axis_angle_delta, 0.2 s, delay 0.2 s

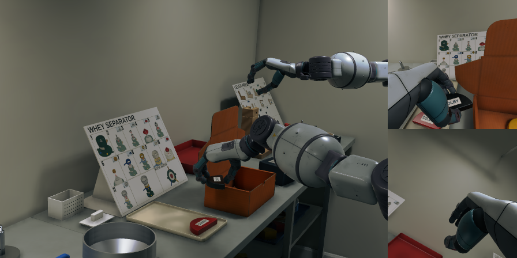R 738 -238 354, 67 -5 -74, 74 -6 67, 36, tips 21 30 154, 30 86 154, 6 86 154. L 691 276 135, 26 -38 -89, -92 -37 -11, 45, tips 22 -25 153, 30 -87 154, 5 -94 155. Base. Camera 165 1702 645, 38 -89 -23, -91 -40 5

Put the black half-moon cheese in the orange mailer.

right position: 0.1 -0.1 0.0; gripper: 3.6; thumb: 0.0 0.0 0.0; index: 0.0 0.0 0.0; middle: 0.0 0.0 0.0
left position: -0.9 -10.3 0.5; rotation: 0.00 0.03 1.00 16.4; gripper: 3.0; thumb: -0.2 -0.8 -0.1; index: 0.0 0.1 0.0; middle: 0.1 0.8 -0.2
base: 0.0 0.0 0.0
